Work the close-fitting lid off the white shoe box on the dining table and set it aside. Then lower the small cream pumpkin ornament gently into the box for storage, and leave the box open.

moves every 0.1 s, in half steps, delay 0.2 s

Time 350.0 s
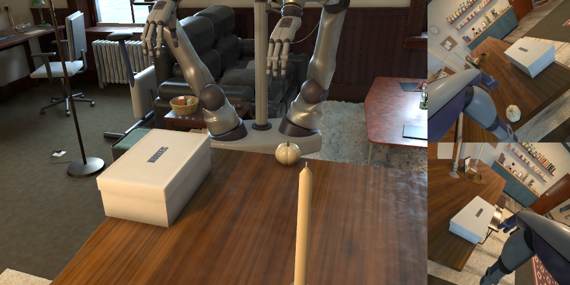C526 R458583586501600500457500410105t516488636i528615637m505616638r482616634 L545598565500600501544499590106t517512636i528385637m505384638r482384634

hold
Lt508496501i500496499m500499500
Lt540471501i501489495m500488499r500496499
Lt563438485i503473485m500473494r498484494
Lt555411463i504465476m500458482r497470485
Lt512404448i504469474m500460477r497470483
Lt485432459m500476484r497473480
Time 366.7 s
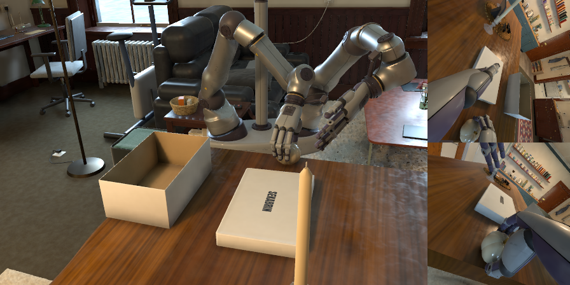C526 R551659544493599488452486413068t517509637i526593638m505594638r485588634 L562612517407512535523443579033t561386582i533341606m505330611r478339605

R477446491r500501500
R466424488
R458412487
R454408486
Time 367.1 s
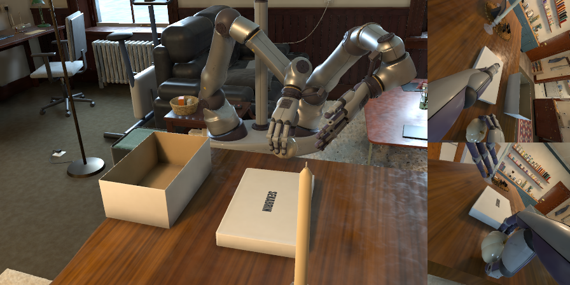C526 R549653543493599488452486413068t517509637i526593638m506594638r485587634 L562612517407512535523443579033t561386582i533341606m505330611r478339605

R445414483
R435422480
R420436476
R410454473500502502500
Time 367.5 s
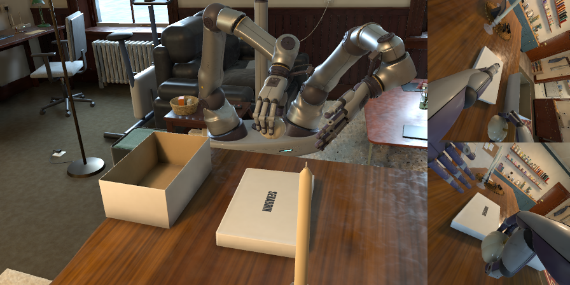C526 R537632539494599488452486413068t517509637i526593638m505594638r485588634 L562612517407512535523443579033t561386582i533341606m505330611r478339605

R403476470
R403490470
R399498471
R397498471
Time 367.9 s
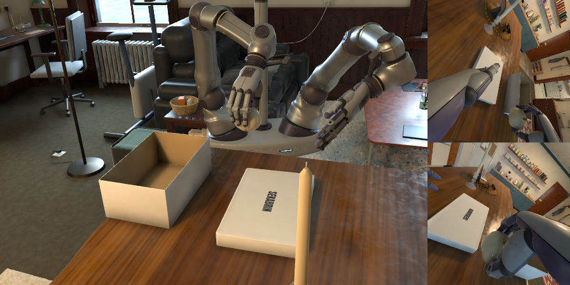C526 R517624534493599488451486414068t517509637i526593638m506594638r485588634 L562612517407512535523443579033t561386582i533341606m505330611r478339605

R399498471498502500500
R401500470
R399500471500502500500
R397498471
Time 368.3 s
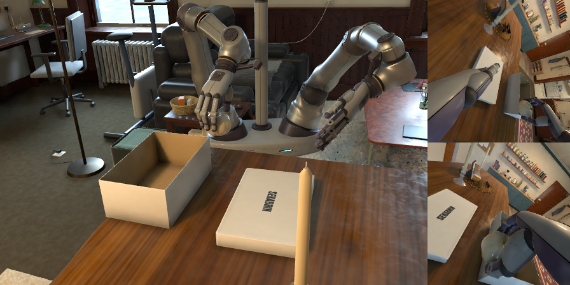C526 R495624527493599488451486414068t517509637i526593638m505594638r485588634 L562612517407512535523443579033t561386582i533341606m505330611r478339605

R399500471
R397504471
R406516472
R416532477
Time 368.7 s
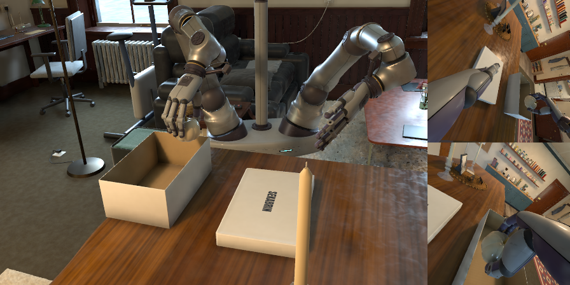C526 R473624521493599489451487414068t517509637i526593638m505594638r485588634 L562612517407512535523443579033t561386582i533341606m506330611r478339605

R439554482
R462572489
R479582495
R488584498
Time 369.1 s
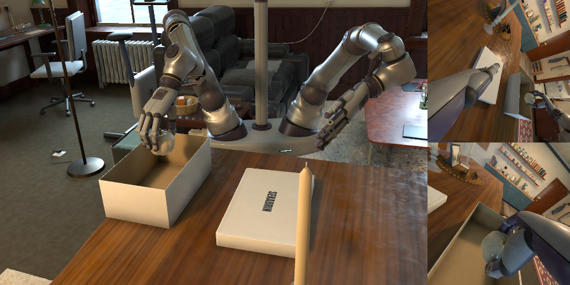C526 R457633516493599488450486414068t517509637i526593638m505594638r485588634 L562612517407512535523443579033t561386582i533341606m506330611r478339605

R492582497
R494568499
R498552500
R500532500
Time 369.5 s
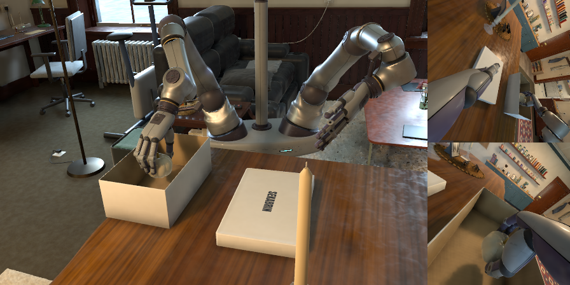C526 R454650515493599488450486414068t517509637i526593638m506594638r485588634 L562612517407512535523443579033t561386582i533341606m505330611r478339605

R500522500
R498518500
R500508500
hold
